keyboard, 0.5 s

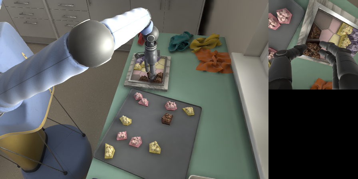R 72 748 841, 4 100 8, -14 -7 99, 40, tips 0 -32 176, 15 30 178, -15 30 178. Base. Camera 835, -2 73 69, 100 3 0

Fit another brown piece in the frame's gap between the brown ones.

> f8 w1 x15 thumb 0 0 1 index 0 0 1
